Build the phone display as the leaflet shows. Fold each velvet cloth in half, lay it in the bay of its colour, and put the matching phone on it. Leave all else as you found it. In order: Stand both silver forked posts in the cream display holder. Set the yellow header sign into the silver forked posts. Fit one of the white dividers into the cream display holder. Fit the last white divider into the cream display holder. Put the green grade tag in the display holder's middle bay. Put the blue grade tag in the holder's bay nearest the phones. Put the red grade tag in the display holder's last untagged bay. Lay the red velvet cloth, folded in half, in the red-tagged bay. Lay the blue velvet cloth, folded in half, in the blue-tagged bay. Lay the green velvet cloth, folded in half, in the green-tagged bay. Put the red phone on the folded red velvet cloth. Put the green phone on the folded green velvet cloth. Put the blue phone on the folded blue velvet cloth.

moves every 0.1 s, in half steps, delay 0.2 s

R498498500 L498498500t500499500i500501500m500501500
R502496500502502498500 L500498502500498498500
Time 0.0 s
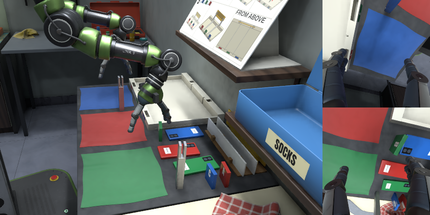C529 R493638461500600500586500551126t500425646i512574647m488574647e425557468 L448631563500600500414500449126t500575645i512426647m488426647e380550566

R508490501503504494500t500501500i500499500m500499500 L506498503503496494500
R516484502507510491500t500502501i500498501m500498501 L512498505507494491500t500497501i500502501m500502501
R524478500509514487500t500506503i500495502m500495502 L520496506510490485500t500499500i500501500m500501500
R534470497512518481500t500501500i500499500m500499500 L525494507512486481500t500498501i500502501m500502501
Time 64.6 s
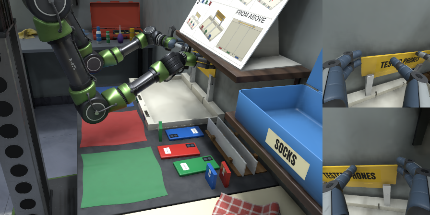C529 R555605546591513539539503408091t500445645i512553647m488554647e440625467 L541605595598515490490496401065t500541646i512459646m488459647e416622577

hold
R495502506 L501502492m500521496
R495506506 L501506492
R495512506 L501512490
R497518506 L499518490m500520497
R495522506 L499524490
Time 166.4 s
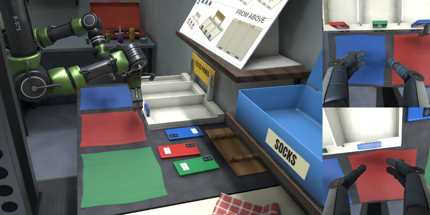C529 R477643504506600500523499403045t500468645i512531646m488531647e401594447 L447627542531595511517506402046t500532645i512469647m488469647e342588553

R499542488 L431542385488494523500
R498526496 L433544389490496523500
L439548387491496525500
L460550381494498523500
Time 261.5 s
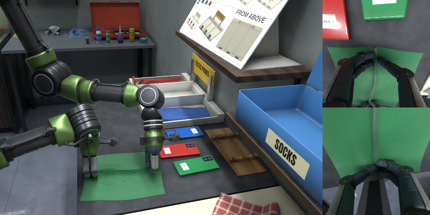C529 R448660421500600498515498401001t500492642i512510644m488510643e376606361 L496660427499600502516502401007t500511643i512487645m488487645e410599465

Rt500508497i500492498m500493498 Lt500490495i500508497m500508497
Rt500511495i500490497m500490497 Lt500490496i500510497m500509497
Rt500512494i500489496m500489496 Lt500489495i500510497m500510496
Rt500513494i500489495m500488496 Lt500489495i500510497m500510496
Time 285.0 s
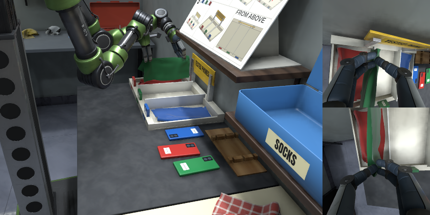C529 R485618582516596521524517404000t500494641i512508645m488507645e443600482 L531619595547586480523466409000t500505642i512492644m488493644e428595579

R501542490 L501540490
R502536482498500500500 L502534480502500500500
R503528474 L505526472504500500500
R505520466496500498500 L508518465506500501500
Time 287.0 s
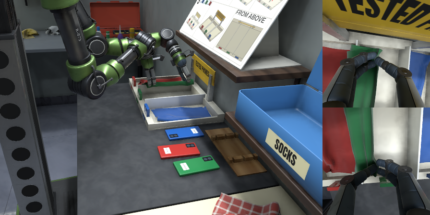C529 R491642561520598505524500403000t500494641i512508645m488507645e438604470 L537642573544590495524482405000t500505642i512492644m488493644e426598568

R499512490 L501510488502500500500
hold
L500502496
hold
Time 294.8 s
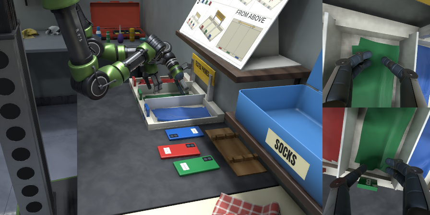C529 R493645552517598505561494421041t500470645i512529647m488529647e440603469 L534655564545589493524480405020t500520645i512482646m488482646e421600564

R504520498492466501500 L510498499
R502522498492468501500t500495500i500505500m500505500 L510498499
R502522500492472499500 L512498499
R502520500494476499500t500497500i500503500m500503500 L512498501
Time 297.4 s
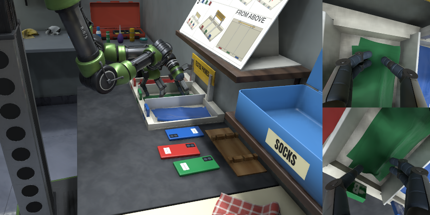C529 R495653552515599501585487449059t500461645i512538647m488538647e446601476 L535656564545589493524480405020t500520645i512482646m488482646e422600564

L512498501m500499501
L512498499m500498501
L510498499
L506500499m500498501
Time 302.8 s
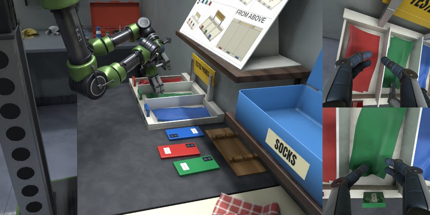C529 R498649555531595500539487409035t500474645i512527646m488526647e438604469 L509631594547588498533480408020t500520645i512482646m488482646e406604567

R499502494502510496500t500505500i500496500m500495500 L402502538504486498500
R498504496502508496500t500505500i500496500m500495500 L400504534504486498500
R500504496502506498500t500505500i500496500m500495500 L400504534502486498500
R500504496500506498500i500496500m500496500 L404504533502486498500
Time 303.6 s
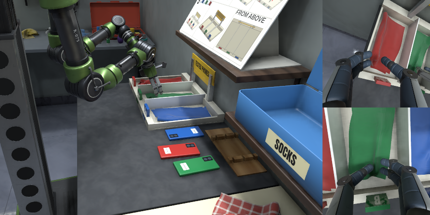C529 R499649554535594498525489404014t500485645i512517646m488515647e436604467 L478632609548587508546482413020t500520645i512482646m488482646e389606555

Rt500499500 L459502512502494500500
R500500498500502498500 L473500507
Rm500501500
L494498499500498500500
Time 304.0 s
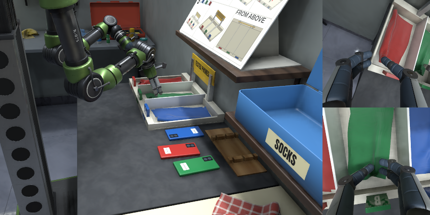C529 R499650554535594498524489403011t500486646i512515646m488513646e436604466 L469633613548587511550483415020t500520645i512482646m488482646e386605551

hold
R498498498
hold
hold
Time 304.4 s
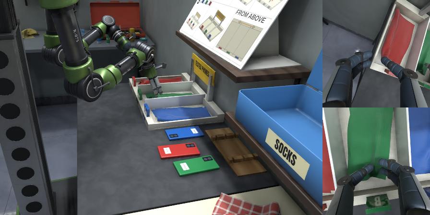C529 R499650554535593498523489403012t500485645i512514646m488514646e436604466 L467633613548587512551483416020t500520645i512482646m488482646e386605550

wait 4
R498486496504500502500t500499500i500501500m500501500
R497472494506500505500t500497500i500503500m500503500
R497454490511500507500m500503500
R496444480513500507500t500496500i500504500m500504500
R501446454513500509500t500495500i500505500m500505500
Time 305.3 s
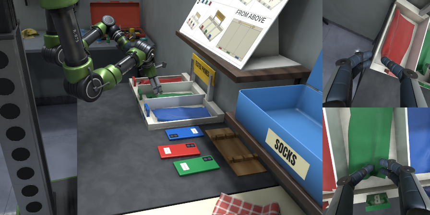C529 R499648554534594499523491403014t500484645i512515646m488515646e436604466 L467633613548587512551483416020t500520645i512482646m488482646e386605550

R505454426509500507500
R511470405505500507500t500494500i500507500m500507500
R514482395i500505500m500504500
R515490391500500504500t500493500i500507500m500507500
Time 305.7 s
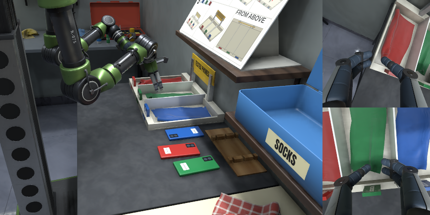C529 R499640548530595506523499403024t500478645i512520646m488520646e434605461 L467633613548587512551483416020t500520645i512482646m488482646e386605550

R515494389t500496500i500504500m500504500 L498500500
R515496389498500502500t500493500i500507500m500507500
R517496389498500502500t500496500i500504500m500504500
R519498391498502504500t500494500i500507500m500507500
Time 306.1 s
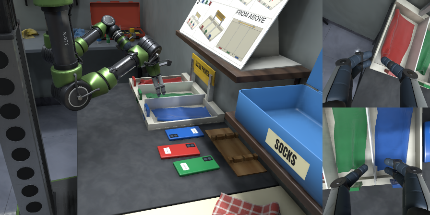C529 R501637530528596507524500403038t500472645i512527646m488527647e427606453 L467633613548587512551483416020t500520645i512482646m488482646e386605550

R521502392i500504500m500504500
R521506392498502504500t500494500i500506500m500506500
R523508392498502504500t500496500i500504500
R523508392498502504500t500495500i500506500m500506500
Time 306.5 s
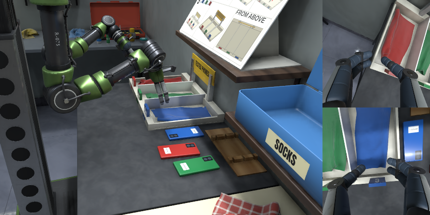C529 R504637512526596507523500403051t500466645i512533646m488533647e421605450 L467633613548587512551483416020t500520645i512482646m488482646e386605550

R523510390498502504500i500504500
R523510390498504504500t500495500i500505500m500506500
R523510392498504504500m500504500
R525510392498502504500t500495500i500505500m500505500
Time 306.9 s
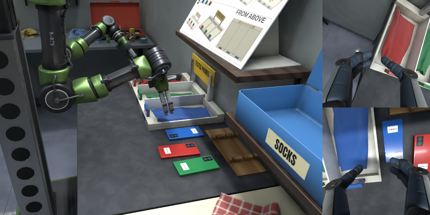C529 R508639494524597506522501403061t500460645i512539646m488539647e418605450 L467633613548587512551483416020t500520645i512482646m488482646e386605550

R525510392497502506500
R525516392497502508500t500495500i500505500m500504500
R526522396497502510500t500497500
R527532408495502512500
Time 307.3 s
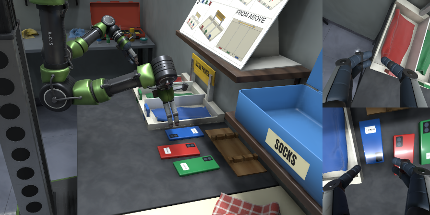C529 R512641475521598505521501402072t500455645i512544646m488544647e420605453 L467633613548587512551483416020t500520645i512482646m488482646e386605550

R526538424495502514500
R520544444495502514500
R514542459495500514500
R509538473495500512500
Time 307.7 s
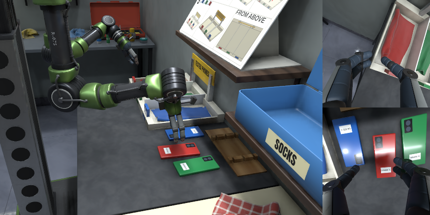C529 R516646460515599504520501402077t500452645i512547646m488546647e427606453 L467633613548587512551483416020t500520645i512482646m488482646e386605550

R506530482495500510500
R503518490
hold
R498502498498500502500
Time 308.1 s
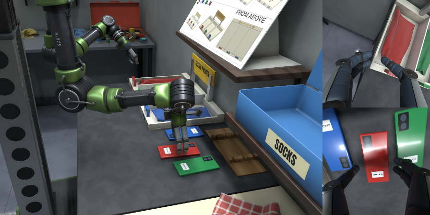C529 R518652454508600501520500402077t500452645i512547646m488546647e433606452 L467633613548587512551483416020t500520645i512482646m488482646e386605550

hold
hold
hold
R500506502
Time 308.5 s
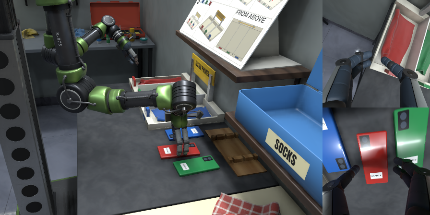C529 R519653453506600500520499402077t500452645i512547646m488546647e434605451 L467633613548587512551483416020t500520645i512482646m488482646e386605550

R502512504500500504500
R503518506499500506500
R504518504499500506500
R504518504
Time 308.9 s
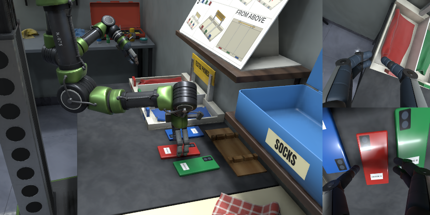C529 R519655454505600500520499402077t500452645i512547646m488546647e434605451 L467633613548587512551483416020t500520645i512482646m488482646e386605550

R500516502500500502500
R498514502
R498510500
hold
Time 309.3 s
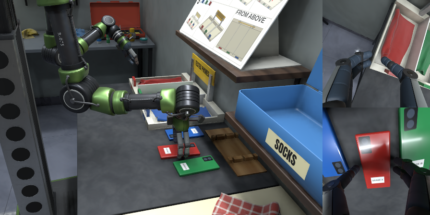C529 R519658454503600500520499402077t500452645i512547646m488546647e436605451 L467633613548587512551483416020t500520645i512482646m488482646e386605550

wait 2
R498500500
hold
R498500500
hold
Rt500505500i500496500m500496500
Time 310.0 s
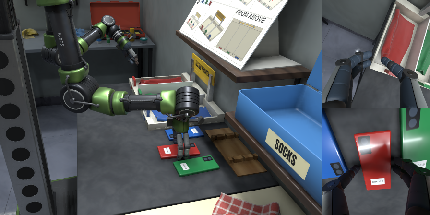C529 R519659454503600500520499402077t500452645i512547646m488546647e436605451 L467633613548587512551483416020t500520645i512482646m488482646e386605550

Ri500495500m500495500
Rt500505500i500495500m500495500
Rt500505500i500495500m500495500
Rt500501500i500495500m500495500
Ri500499500m500499500
Rt500509499i500494499m500494499
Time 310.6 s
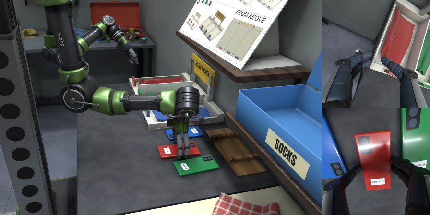C529 R519659454503600500520499402067t500457645i512542647m488542647e436605451 L467633613548587512551483416020t500520645i512482646m488482646e386605550

Rt500519497i500487498m500487498
Rt500526495i500482497m500481497
Rt500524495
Rt500525495i500480497m500480497
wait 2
R498494500
R498492500
R498486500
R498482500
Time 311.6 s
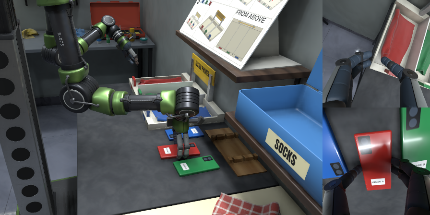C529 R519659454503600500520499402064t500460645i512541646m488541646e436605451 L467633613548587512551483416020t500520645i512482646m488482646e386605550

R500476500
R500470500
R500470500
R498476500
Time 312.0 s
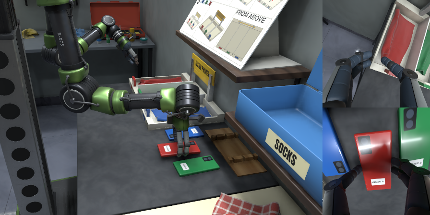C529 R519656454503600500520499402064t500460645i512541646m488541646e436605451 L467633613548587512551483416020t500520645i512482646m488482646e386605550

R498484500
hold
hold
hold
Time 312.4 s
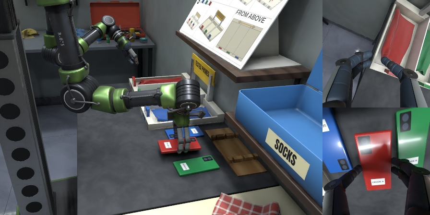C529 R520653455503600500520499402064t500460645i512541646m488541646e437605451 L467633613548587512551483416020t500520645i512482646m488482646e386605550

R496488504500500498500
R491476507501500494500
R486460515503500488500
R482450524506500482500
R479448546506498482500
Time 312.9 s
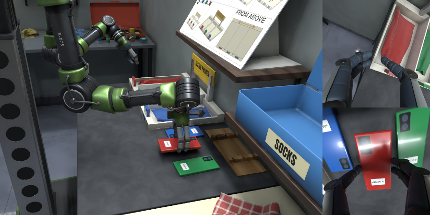C529 R519651455504600500520499402064t500460645i512541646m488541646e436605451 L467633613548587512551483416020t500520645i512482646m488482646e386605550

R475452566505498486500
R474458582
R473462590503498494500
R473466594
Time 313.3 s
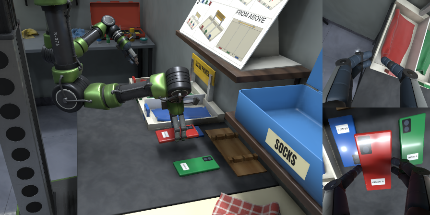C529 R516644462513599502520500402064t500460645i512541646m488541646e429606453 L467633613548587512551483416020t500520645i512482646m488482646e386605550

R472470596502498496500
R474478596
R474486598
R476492598502498498500
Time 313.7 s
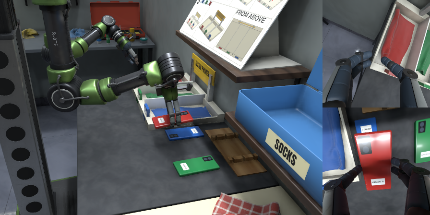C529 R513638477515599503521500402064t500460645i512541646m488541646e425606453 L467633613548587512551483416020t500520645i512482646m488482646e386605550

R478494600
R478496600
R478496600
R478496600500498500500
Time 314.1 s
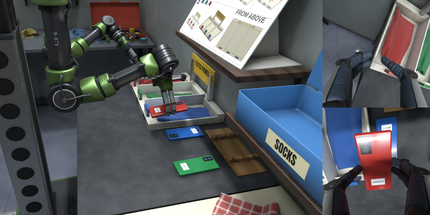C529 R509636494516599503522499402064t500460645i512541646m488541646e424606452 L467633613548587512551483416020t500520645i512482646m488482646e386605550

R478496600
R480496601
R478498600
R480498601
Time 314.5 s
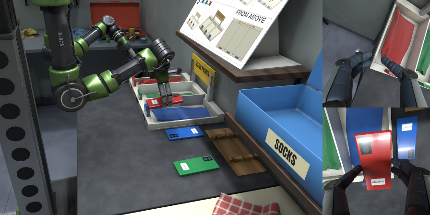C529 R506636511516599503523499403064t500460645i512541646m488541646e428606453 L467633613548587512551483416020t500520645i512482646m488482646e386605550

R482498599
R488496601502498500500
R492498600502498502500
R496498602
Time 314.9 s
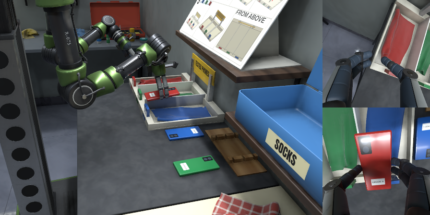C529 R503636528516599503523499403064t500460645i512541646m488541646e433605457 L467633613548587512551483416020t500520645i512482646m488482646e386605550

R500498600502500502500
R502498601500500504500
R502498601
R500498600
